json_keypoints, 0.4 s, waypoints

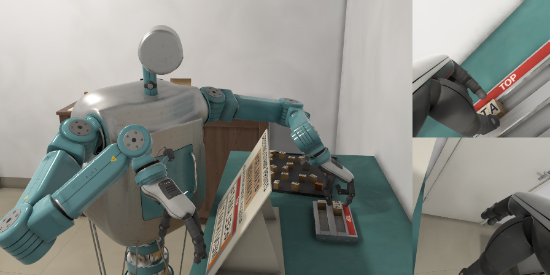R 468 -239 176, 0 0 -100, 100 0 0, 96, tips 15 -12 123, 21 106 124, 4 106 125. L 506 351 53, -1 0 -100, -83 -56 1, 18, tips 15 -24 125, 15 -70 125, 6 -45 73. Base. Camera 1032 -710 650, -68 66 -32, 71 71 -3
{"right": {"points": [468.2, -238.9, 296.0, 410.1, -238.7, 176.0, 526.1, -238.6, 176.0], "thumb": [15.0, -12.0, 123.1], "index": [21.2, 105.6, 124.3], "middle": [4.0, 106.3, 125.3]}, "left": {"points": [506.5, 351.7, 172.6, 490.2, 340.5, 52.7, 521.5, 361.9, 52.4], "thumb": [14.9, -24.2, 124.7], "index": [15.3, -69.8, 125.2], "middle": [6.4, -44.5, 72.8]}, "base": [0.0, 0.0, 0.000]}

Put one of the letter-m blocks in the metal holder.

{"right": {"points": [467.9, -238.8, 296.2, 409.9, -238.6, 176.2, 525.9, -238.5, 176.2]}, "left": {"points": [437.1, 447.2, 187.6, 417.3, 444.9, 67.8, 454.3, 449.1, 67.4], "thumb": [15.0, -24.3, 124.7], "index": [15.3, -69.1, 125.2], "middle": [6.5, -43.7, 74.3]}}
